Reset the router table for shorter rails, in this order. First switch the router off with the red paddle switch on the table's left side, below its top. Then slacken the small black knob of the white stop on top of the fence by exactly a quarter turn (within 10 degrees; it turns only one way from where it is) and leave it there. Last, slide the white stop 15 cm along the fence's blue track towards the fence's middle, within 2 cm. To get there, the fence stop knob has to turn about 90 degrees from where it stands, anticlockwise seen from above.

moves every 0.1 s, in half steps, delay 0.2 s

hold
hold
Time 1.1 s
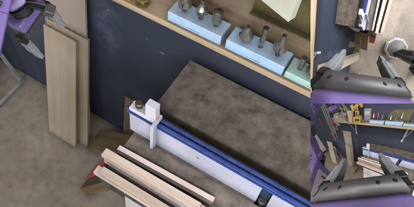C558 R472748328511534594599486494094e437778215 L436750460534594507450524417094e403737383

hold
R500500500
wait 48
L501502503
L504510509498502499500
L511524522496506498500
L518542537493510496500e501496535
L526562553491514495500e502496551
L531582567488516493500e502496567
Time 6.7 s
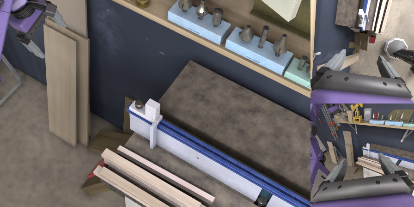C558 R472748328511533594599486494094e437778215 L437753462535594505449523417094e404737385

L537604578486520492500e503500582
L542626585485522490500e502504597
L545650589487526486500e500512607
L547672590486528483500e498520620
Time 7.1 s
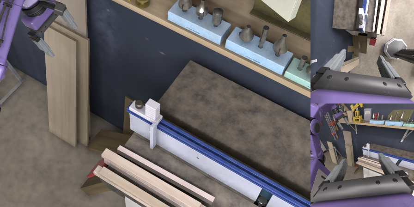C558 R472748328511533594599486494094e437778215 L443767474538592494441519421094e404736397

L545692584488528480500e496530628
L543710576489528478500e489542636
L540724565493528476500e484554637
L537736550497528473500e478566639
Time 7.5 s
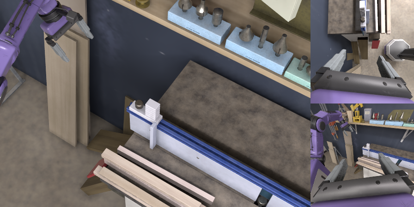C558 R472748328511533594599486494094e437778215 L450796487545587481431520430094e403740417

L534740534503526470500e470578637
L529742518506524469500e462592632
L526736503511522467500e455602624
L524726490516520467500e447612612
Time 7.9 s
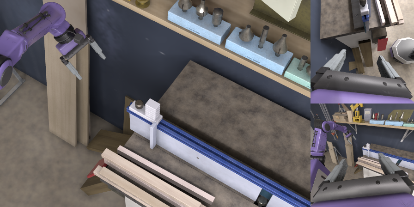C558 R472748328511534594599486494094e437778215 L456833494554580472425529441094e399752439

L521712479520516468500e441618600
L518696471524512470500e436624588
L516678467527508472500e430624573
L511658467530504475500e427622558
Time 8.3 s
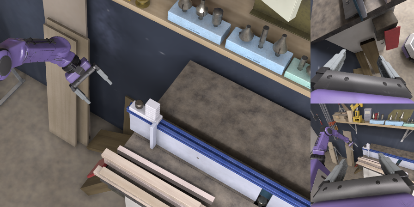C558 R472748328511534594599486494094e437778215 L460868492564572472426547452094e391770456

L506640472532502479500e428620545
L504622477532498483500e425618532
L500606484532496488500
L494592490530494491500
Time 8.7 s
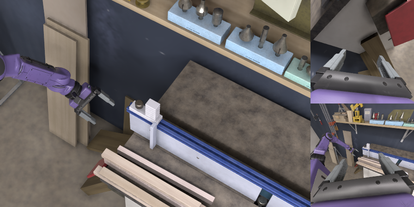C558 R472748328511534594599486494094e437778215 L461892487572567482432563462094e380789465

L489578494529494493500
L488566498525494496500
L487552502523494499500
L486542504518494501500
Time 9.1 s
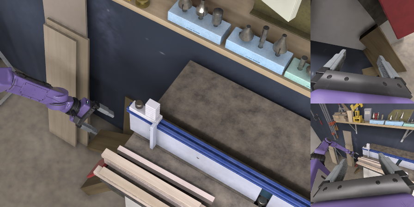C558 R472748328511534594599486494094e437778215 L460905486576565494436571471094e370805466

L488532505515494501500
L491522504511494501500
L494514503
hold
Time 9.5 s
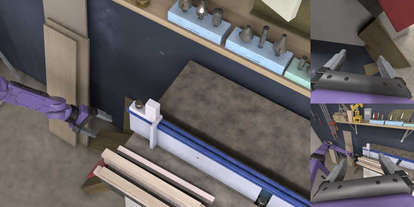C558 R472748328511534594599486494094e437778215 L458911486575566502437573475094e364813465

hold
hold
hold
hold
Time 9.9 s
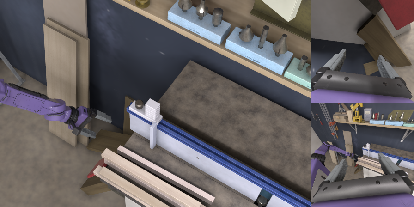C558 R472748328511534594599486494094e437778215 L458912487575566504437574476094e363814464

hold
hold
hold
hold
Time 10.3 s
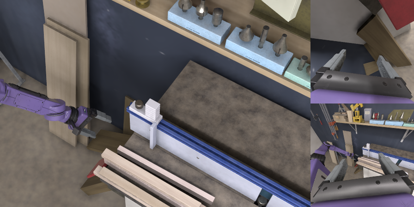C558 R472748328511534594599486494094e437778215 L458912487575566504437574476094e363814464

hold
hold
hold
hold
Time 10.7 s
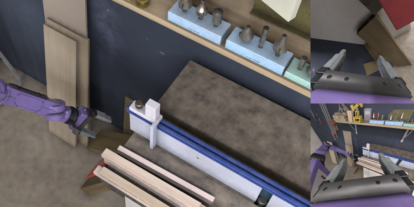C558 R472748328511534594599486494094e437778215 L458912487575566504437574476094e363814464

hold
hold
hold
hold
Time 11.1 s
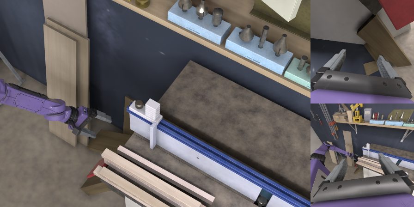C558 R472748328511534594599486494094e437778215 L458912487575566504437574476094e363814464

hold
hold
hold
hold
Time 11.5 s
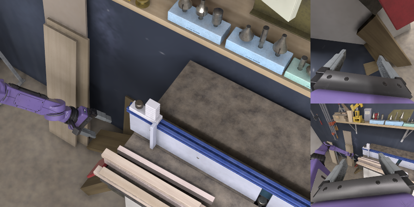C558 R472748328511534594599486494094e437778215 L458912487575566504437574476094e363814464

hold
hold
hold
hold
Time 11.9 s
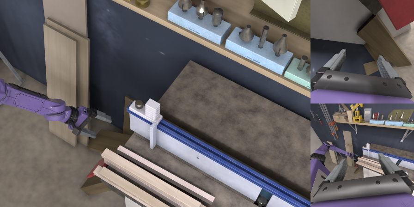C558 R472748328511534594599486494094e437778215 L458912487575566504437574476094e363814464

L499500497500500500460
L494504485500500500460
L490510469501498503460
L482516454500496504460
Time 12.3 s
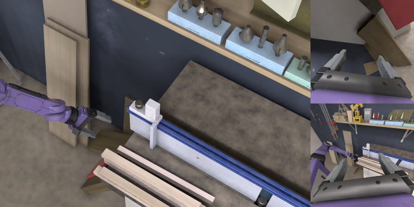C558 R472748328511534594599486494094e437778215 L458912486575566504437574476062e363814464

L477518442500496504460
L471522432499496506476
L468524425499494506500
L465528414500494509500
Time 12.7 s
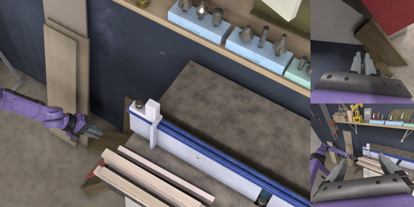C558 R472748328511534594599486494094e437778215 L455915478573568505435572474000e356818462

L464530407500494509500e428566449
L467534402500494509500e433576440
L479536402498494508500e445580438
L501540411499494506500e472582443
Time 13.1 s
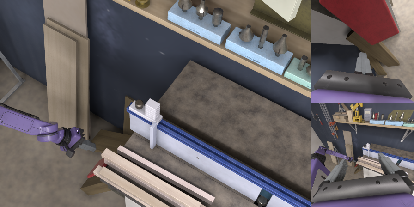C558 R472748328511534594599486494094e437778215 L449920464570571508433569472000e346827455

L525542422
L541540438
L550538450499498502500
L549532456
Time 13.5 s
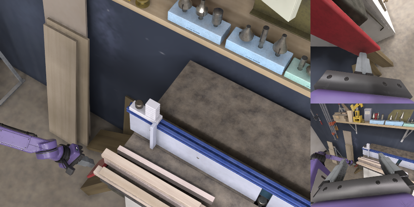C558 R472748328511534594599486494094e437778215 L451926452568573510432567470000e343840447

L545528463
L536522472
L528516479
L517512486
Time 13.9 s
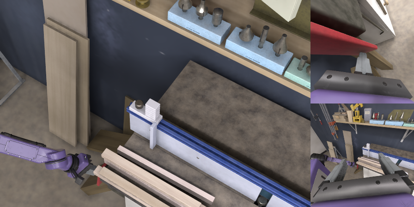C558 R472748328511534594599486494094e437778215 L458931446567573510432566469000e348849443

L508504493500502500500
hold
hold
hold
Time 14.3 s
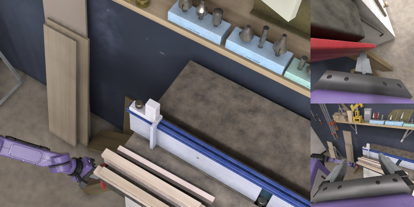C558 R472748328511534594599486494094e437778215 L460932444567574509432566470000e350851442

hold
hold
L500500500
hold
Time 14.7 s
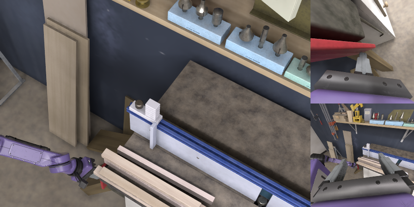C558 R472748328511534594599486494094e437778215 L460932444567574509431566470000e350850442

hold
hold
hold
hold
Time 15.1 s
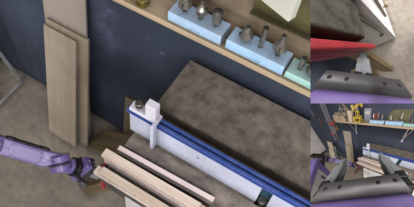C558 R472748328511534594599486494094e437778215 L460932444567574509432566470000e350850442

hold
hold
hold
hold
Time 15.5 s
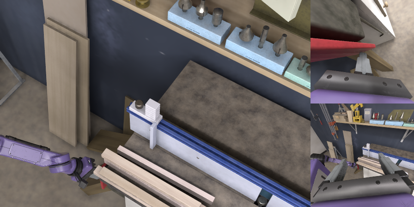C558 R472748328511534594599486494094e437778215 L460932444567574509432566470000e350850442

hold
hold
hold
hold
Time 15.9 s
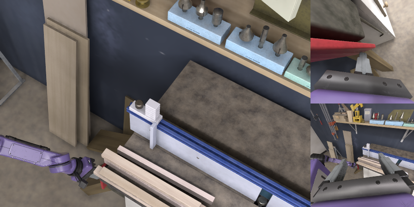C558 R472748328511534594599486494094e437778215 L460932444567574509432566470000e350850442

hold
hold
hold
L494474511496496500500
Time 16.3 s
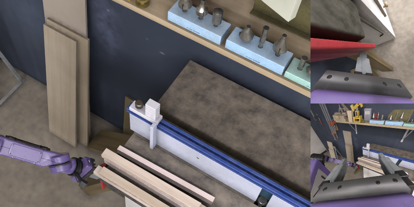C558 R472748328511534594599486494094e437778215 L460932444567574509432566470000e350850442

L486444522491492500500
L481410535487488499500e470428543
L477388542482486499500e469406549
L482372545479484500500
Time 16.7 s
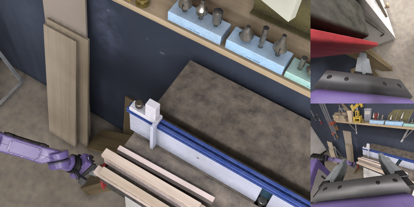C558 R472748328511533594599486494094e437778215 L458925447567574509433565465000e348845446

L488364546479486500500
L496362545478486502500e483392539
L503360545478488502500e479412522
L510360544477490504500e484436512
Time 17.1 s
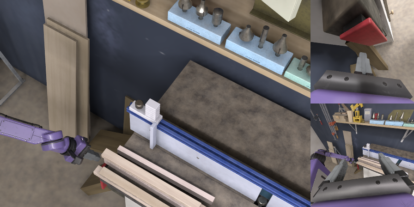C558 R472748328511533594599486494094e437778215 L455905455566575506436561452000e343827454

L514358544477490504540
L521358546476492503540
L526358544475494504529
L532360541474496506500
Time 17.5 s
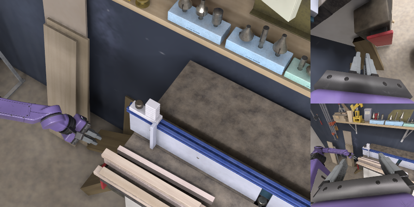C558 R472748328511533594599486494094e437778215 L457883462564577501438553442041e341819455

L539360537476496507500
L543362533475498509500
L550364530475500509500
L555364524472502510500
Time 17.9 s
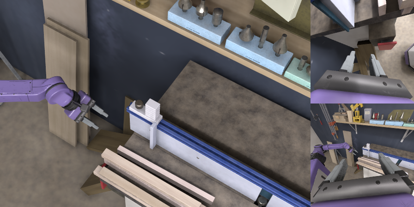C558 R472748328511533594599486494094e437778215 L462861469561579492438542434044e346815459

L562366516471504511500
L568370505469508515500
L575372496469510515500
L581376481468514517500
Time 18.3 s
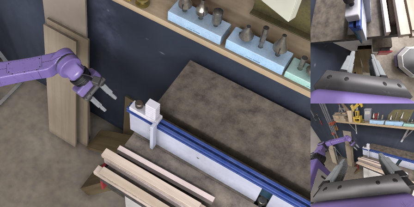C558 R472748328511533594599486494094e437778215 L472840472556580478434527429044e360808464

L581386469468516517500
L574404461471518516500
L562426459474516513500
L540452469
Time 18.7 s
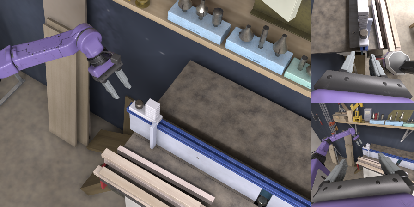C558 R472748328511534594599486494094e437778215 L484822468546580460427508432044e380795466

hold
hold
hold
L500500500
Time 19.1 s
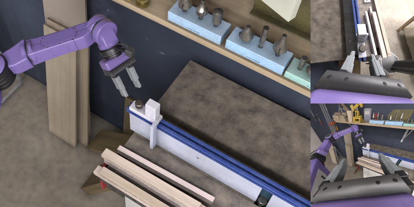C558 R472748328511533594599486494094e437778215 L489816465541578453424500435044e389791464

hold
hold
hold
L506514494
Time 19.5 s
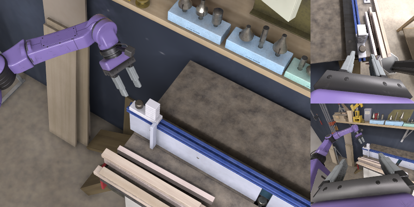C558 R472748328511534594599486494094e437778215 L489816465541578453424500435044e389791464

L514528487
L521544478
L527550472497500501500
L525548471
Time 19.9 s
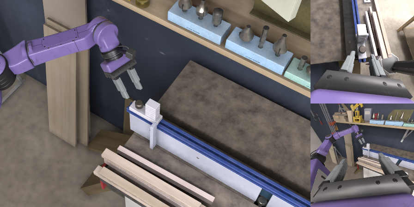C558 R472748328511534594599486494094e437778215 L491820463541578453424500435044e390791464

L521540475
L513526484
hold
L502504496
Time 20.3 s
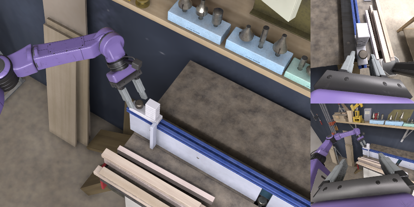C558 R472748328511534594599486494094e437778215 L494827459540578452424499435044e391793464

L501502498500500500469
hold
hold
hold
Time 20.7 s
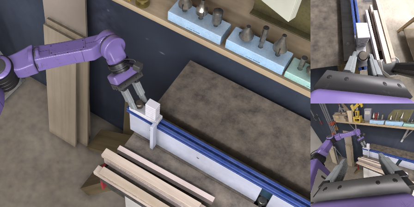C558 R472748328511534594599486494094e437778215 L495827458540578452424499435028e392793464

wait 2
L500500500500488500500
L500500500500476500500
L500500500500464500500
L500500500500456500500
L500500500502452501500
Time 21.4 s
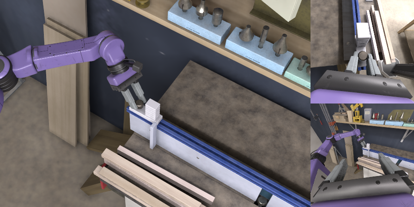C558 R472748328511533594599486494094e437778215 L495827458544578455429499430028e389793464

L500500500503452499500
L500500500501452498500
L500500500501452498500
L500500500501450498500
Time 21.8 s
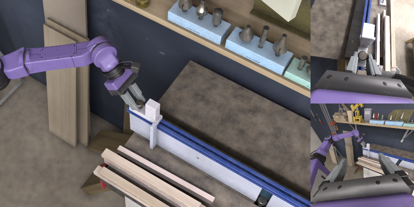C558 R472748328511533594599486494094e437778215 L495827458554578468449499414028e382795466

L500500500500450500500
L500500500500450500500
L500500500500452500500
L500500500500452500500
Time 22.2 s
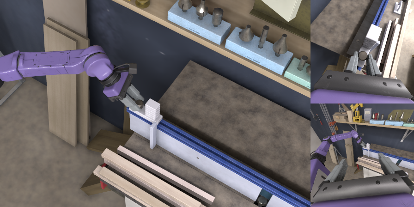C558 R472748328511533594599486494094e437778215 L495827458560578484474500403028e378797466

L500500500500452500500
L500500500500450500500
L500500500501450498500
L500500500501450498500
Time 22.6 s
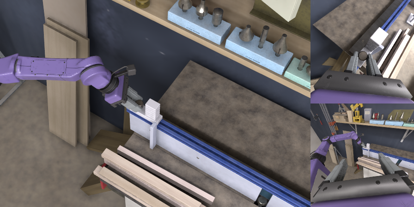C558 R472748328511534594599486494094e437778215 L495827458563578500501500400028e378797466

L500500500500450500500
L500500500500450500500
L500500500500452500500
L500500500500452500500
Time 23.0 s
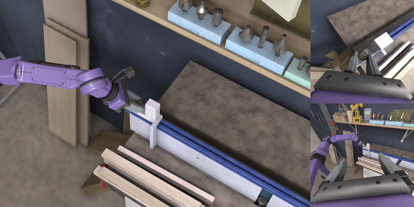C558 R472748328511533594599486494094e437778215 L495827458560578518528500404028e380795466

L500500500500452500500e538482493
L500500500500454500500
L500500500500460500500
L500500500500472500500
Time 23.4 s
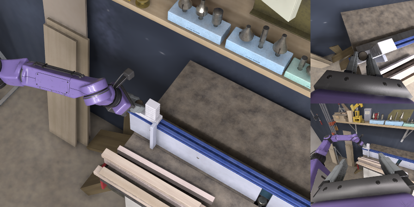C558 R472748328511533594599486494094e437778215 L495827458554578533553500415028e386792465

hold
hold
hold
hold
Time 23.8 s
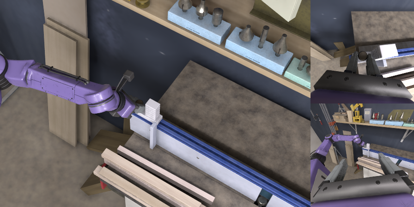C558 R472748328511534594599486494094e437778215 L495827458548578541565500424028e389790464

hold
L498500499500500500510
L498500499500500500506
hold
hold
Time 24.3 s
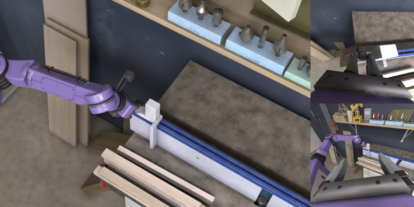C558 R472748328511534594599486494094e437778215 L495827458548578541565500424038e389790464

L495494497
L489484491
L481470485
L476458478500498500500
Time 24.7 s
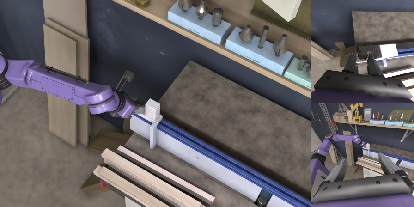C558 R472748328511534594599486494094e437778215 L494826458548578541565500424034e389790464

L478452470500494500521
L488454464500484500500
L506462460502478501500
L526476462503472499500
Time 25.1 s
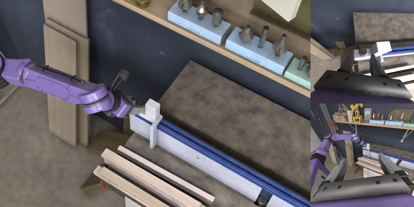C558 R472748328511534594599486494094e437778215 L491820454547577542567500426055e388788463

L543488464503470499500
L552498467503470499500
L555504480501474498500
L553510499501482498500
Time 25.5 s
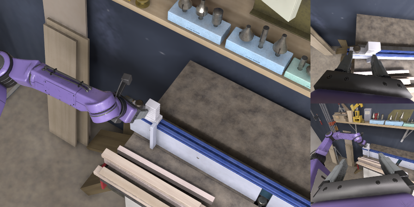C558 R472748328511534594599486494094e437778215 L496817448540577550578500437055e399781459

L547514519
L540516531
L528514532
hold
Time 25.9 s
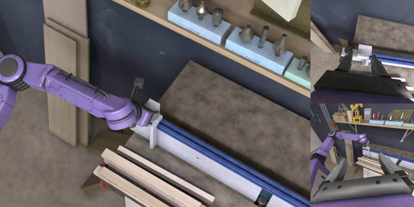C558 R472748328511534594599486494094e437778215 L504819449536577553583500444055e407779455

hold
hold
L500498500500498500470
hold
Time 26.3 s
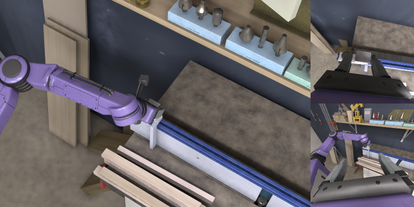C558 R472748328511534594599486494094e437778215 L506820452536576553583500444055e408780455

hold
L499500502500500500500
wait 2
L514500492
L528500481
L551500466
